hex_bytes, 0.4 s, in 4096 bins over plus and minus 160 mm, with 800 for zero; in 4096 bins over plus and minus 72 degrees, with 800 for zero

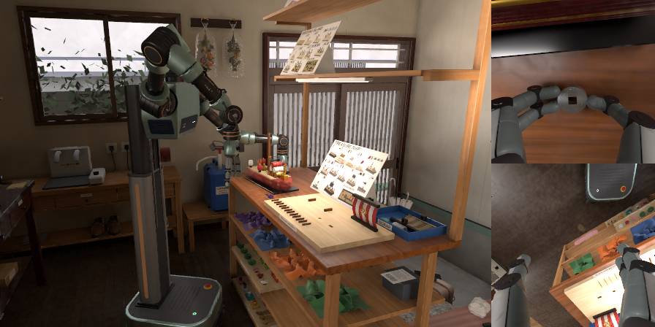R -54 351 1212, 0 100 0, 18 0 98, 126, tips 0 -75 146, 12 74 147, -12 74 147. L 220 593 2065, 0 100 0, -31 0 95, 34, tips 0 27 129, 12 -25 131, -12 -25 130. Base. Camera 593, 0 24 97, 100 1 0

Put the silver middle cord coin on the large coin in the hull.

80080080080080080000080080080080080080080080080080B80472C813801847C13800800800800800800800800800800800800
